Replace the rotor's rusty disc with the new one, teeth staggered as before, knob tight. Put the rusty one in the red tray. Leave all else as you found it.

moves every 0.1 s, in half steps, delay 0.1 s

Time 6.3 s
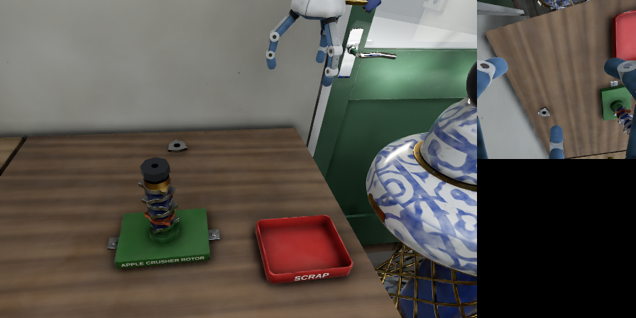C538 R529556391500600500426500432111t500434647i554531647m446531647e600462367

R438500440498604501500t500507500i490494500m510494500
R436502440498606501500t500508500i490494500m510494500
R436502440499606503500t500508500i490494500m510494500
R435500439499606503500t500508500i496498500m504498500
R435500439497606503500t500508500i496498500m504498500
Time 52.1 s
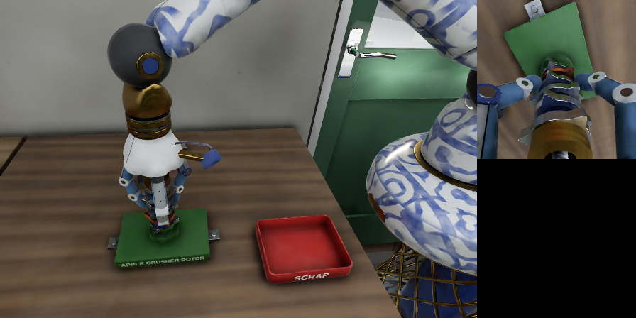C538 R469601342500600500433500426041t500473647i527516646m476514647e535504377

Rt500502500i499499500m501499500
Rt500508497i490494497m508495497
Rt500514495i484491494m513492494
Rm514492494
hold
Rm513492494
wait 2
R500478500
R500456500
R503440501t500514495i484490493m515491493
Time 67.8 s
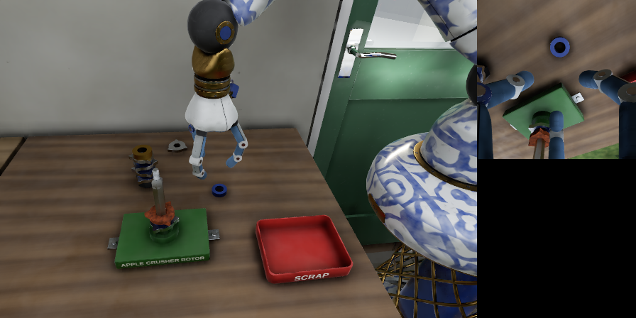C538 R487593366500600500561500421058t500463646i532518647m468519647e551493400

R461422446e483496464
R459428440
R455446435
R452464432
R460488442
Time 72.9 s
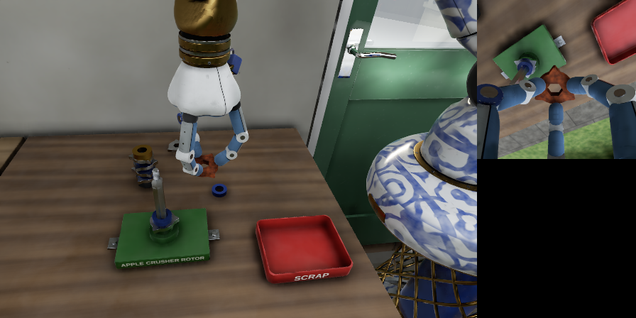C538 R494577340499600500561501421029t500477645i520511645m480511645e555484388

R592554496e528480507
R590554497e525480499
R592554496e523482494
R590552495
R581550496
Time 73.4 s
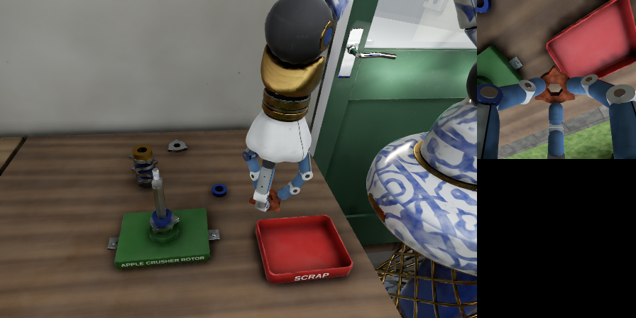C538 R520592339499600500561500421029t500477645i520511645m480511645e562479387

R570548498
R544544499
R521540499
R508524499
hold
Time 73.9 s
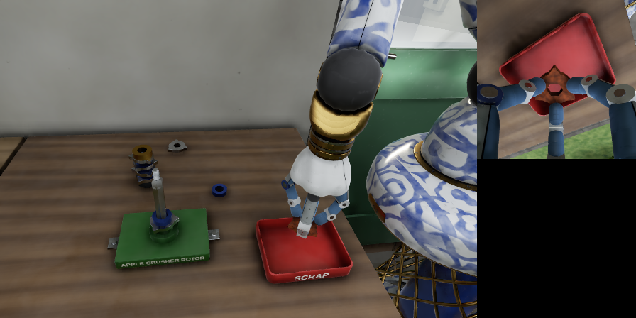C538 R533605338500600500561500421029t500477645i520511645m480511645e559479383

hold
hold
hold
hold
R498500501
hold
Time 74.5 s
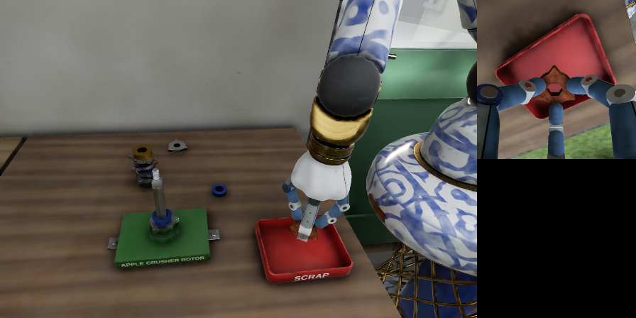C538 R533605339500600500561500421029t500477645i520511645m480511645e559479383

hold
hold
R500522500
R500544500
R500552500
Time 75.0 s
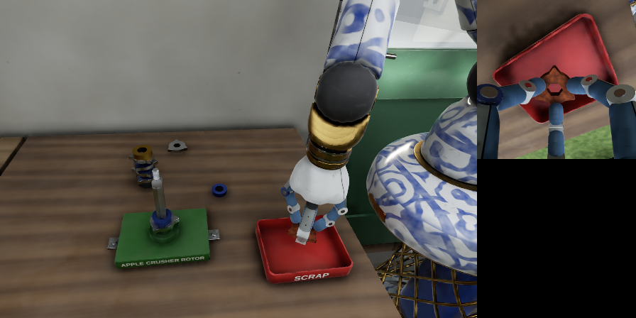C538 R533610339500600500561500421029t500477645i520511645m480511645e555482381

R500550500
R500536500
R500520500
R502508499
hold
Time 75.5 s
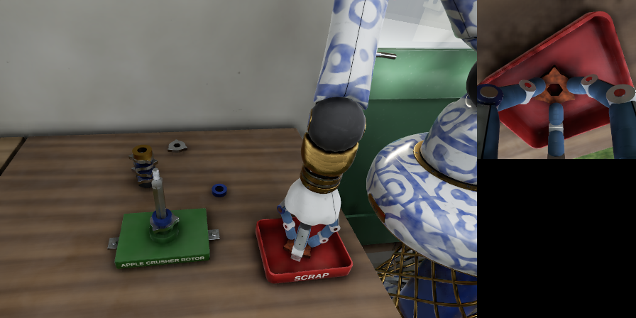C538 R533618338500600500561500421029t500477645i520510645m480510645e549486378

R500504500
hold
Ri489495495m512494494
Rt500503499i494498498m507497497
R500502500t500493501i504504501m496503500
R500500500t500487502i511508502m489508502
Rt500485502i513509502m487509502
R501498502t500487502
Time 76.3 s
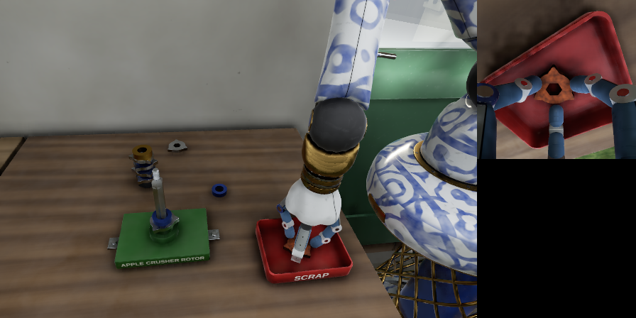C538 R533618338500600500561500421049t500466646i528516646m473516646e549486377

R500492500t500496500i505502500m495503500
R500474500
R499456503t500502500
R490450512500502500500e535478532
R479454525500508500500e533484537
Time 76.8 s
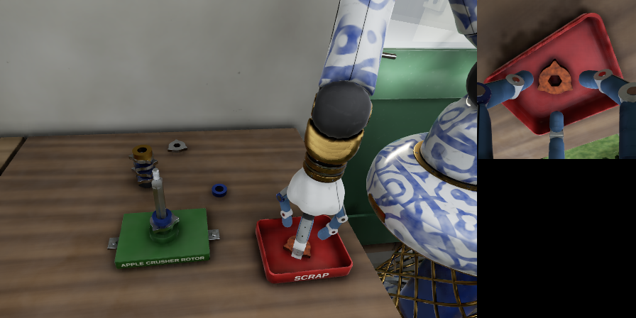C538 R532610340500600500561500421059t500463647i532518646m468519646e555482382

R462470542500520500500
R448486555500530500500
R440494564499536498500
R438498569500538500500
R436498570501538502500
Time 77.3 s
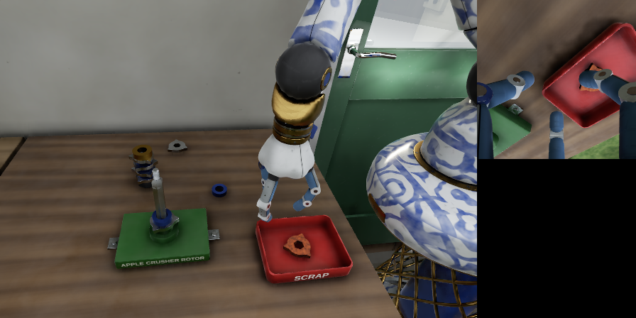C538 R518606355500600500536500407058t500463647i532518646m468519646e558483392

R438498569500538500500
R437498568500538500500
R438498569503538501500
R437498568503538501500
R437498568501536502500e486528526
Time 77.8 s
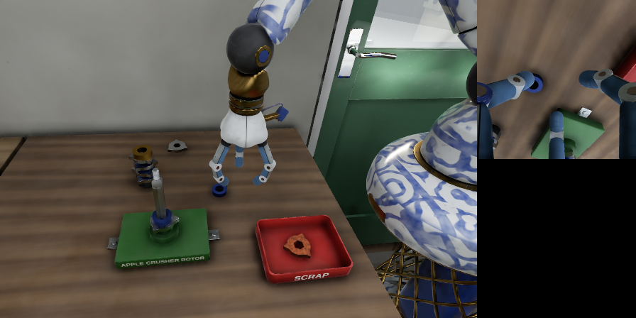C538 R501605374501600500500500400058t500463647i532518646m468519646e556488399

R438498569501536502500
R438498569501538502500
R437498568500538500500
R437498568500538500500
R437498568501538502500
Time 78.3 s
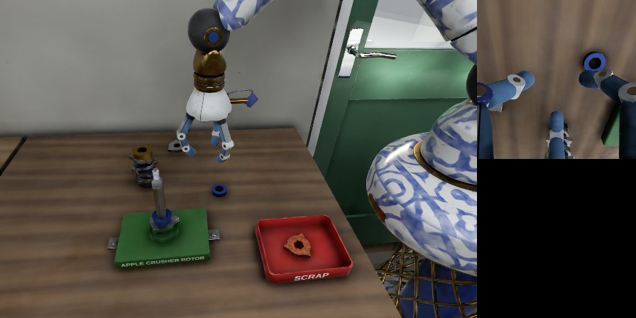C538 R483605393501600499465500407058t500463647i532518646m468519646e550498404

R437498568501538502500
R437498568503538501500
R439498567503536501500
R445502560501532502500
R455508551501528502500
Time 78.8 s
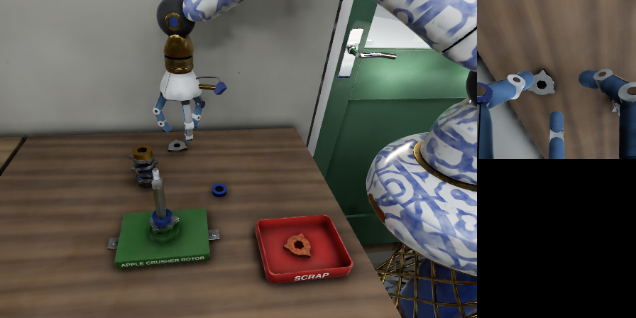C538 R466605411501600499435500424058t500463647i532518646m468519646e541512406

R469518533501516502500
R484526514503506501500
R494518507
R499506503
hold
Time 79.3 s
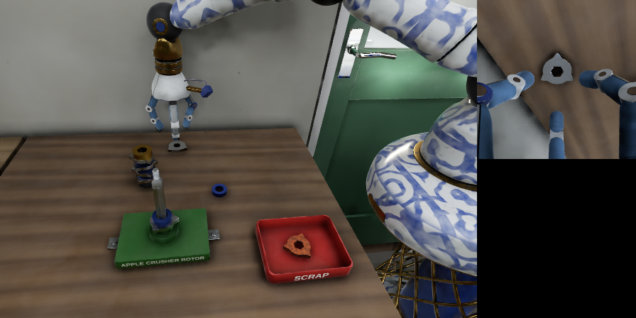C538 R462609416500600500429500430058t500463647i532518646m468519646e538519405

hold
R501512497
R505526496498502501500
R506538498
R506542498500502500500
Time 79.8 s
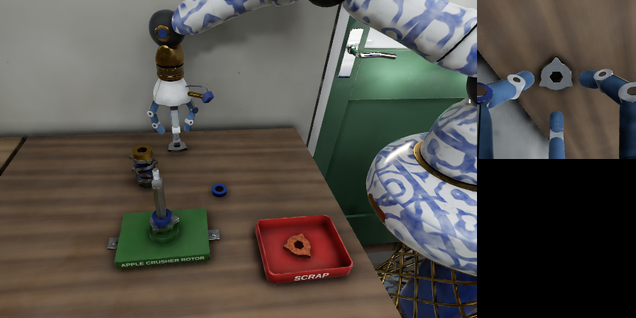C538 R463614416500600500428500430058t500463647i532518646m468519646e537521406

R503536497e496520506
R501528497
R501514502
hold
R500500500
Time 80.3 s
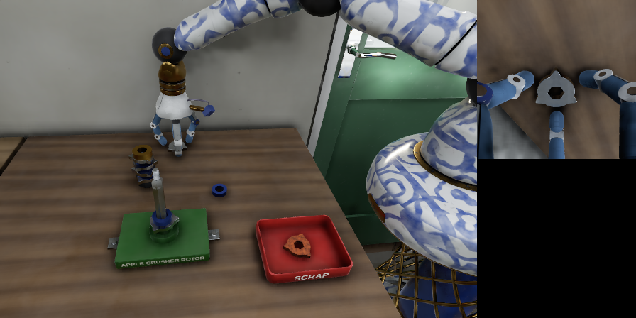C538 R463621415500600500428500431058t500463647i532518646m468519646e537524407

hold
Rt500503500i498499500m502499500
Rt500505500i496498500m504497500
Rt500505500
Rt500505500i496498500m504497500
Rt500505500i496498500m504498500
Rt500505500m504498500
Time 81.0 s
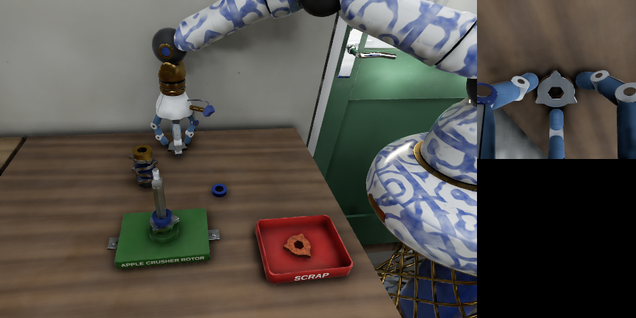C538 R463621415500600500428500431047t500470647i528516646m472516646e537524407

Rt500505500i496498500m504498500
Rt500505500m504498500
Rt500500499i496498501m499500500
Rt500503499i497498499m503498499
Rt500508497i491495496m510494496
Rt500511496i490494495m513492495
Ri490494496
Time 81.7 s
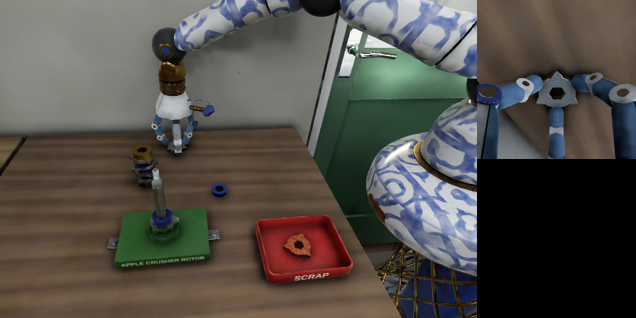C538 R463620415500600500428500431037t500475646i523514646m476514646e537524407

hold
Rt500506498i495497498m507496497
Rt500505499m506496498
Rt500504499
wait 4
Ri497498499
hold
hold
R501484497
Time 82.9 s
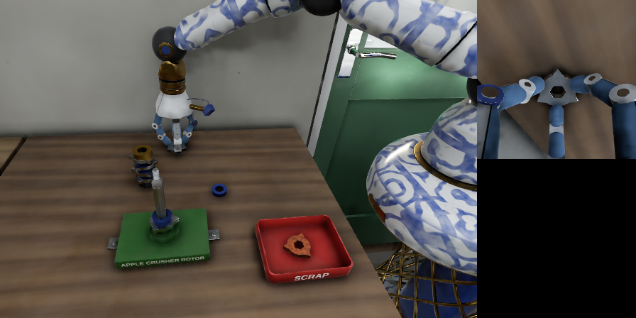C538 R463620415500600500428500431034t500476646i522513645m478513646e537524407

R501462491
R503446478500490500500t500504499i496498499m504498499
R503442463500476500500t500504499i495497499m504498499
R503456463500476500500t500499501i502501502m499501502
R501480480500488500500t500500502i501501503m500500503
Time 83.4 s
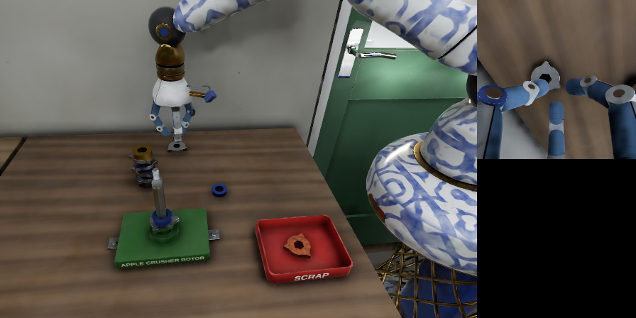C538 R464608409500600500437500422022t500482645i517510644m483509644e539514404

R501496496t500501502i500500502m500500502
Ri498499501m503498501
Rt500504500i496498500m504498500
R500498500t500500501i499500500m499501500
R500488500t500491500i505503500m493504500
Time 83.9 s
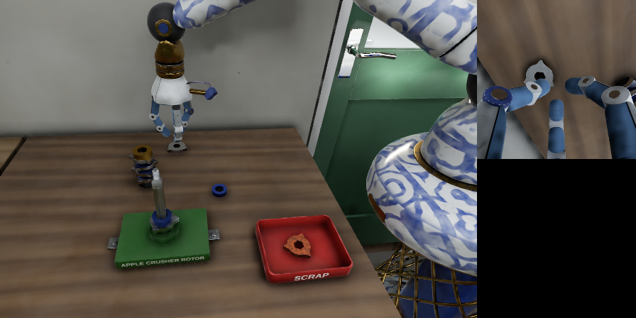C538 R464607408500600500438500421020t500484647i517510646m485509647e539514404

R500472500t500485500i511506500m488507500
R499472504t500482499i515508500m485508500
R500484511500504500500
R499504522500512500500t500493500m493504500
R497520533500520500500
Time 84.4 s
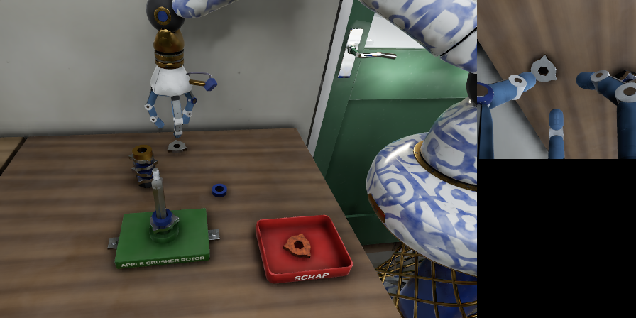C538 R464603411500600500435500424056t500464646i531518646m469518647e540513404

R496530531500518500500
R499534520499512498500
R500522511500506500500
hold
hold
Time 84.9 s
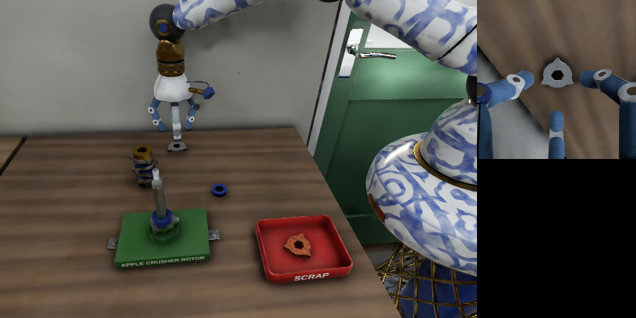C538 R463609416500600500428500431058t500463647i532518646m468518647e539518406

hold
R499522498
R499544496
R499550496
R499544498
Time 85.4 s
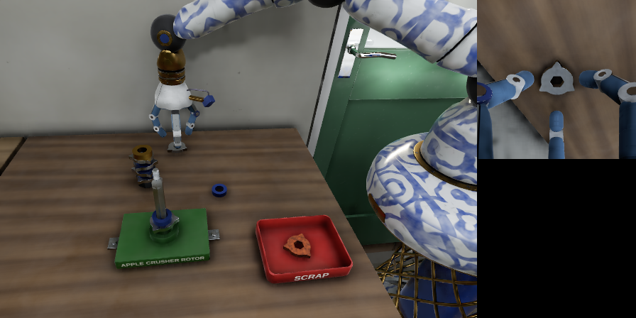C538 R463617415500600500428500431058t500463647i532518646m468518647e537522406

R500526500
R500508500
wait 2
Rt500503500i498499500m503499500
Rt500505500i496498500m505497500
Rt500505500i496498500
